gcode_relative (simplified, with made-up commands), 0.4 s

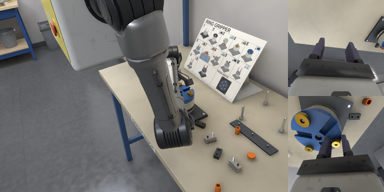R 274 28 132, 0 0 -100, -91 -40 0, 31. L 350 358 229, 0 0 -100, -6 -100 0, 60. Base. Camera -140 -662 698, 32 75 -58, 88 -46 -11

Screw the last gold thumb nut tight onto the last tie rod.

T1 G91 G1 X0.1 Y0.4 Z0.1 A0.0 B0.0 C40.7 S30.8
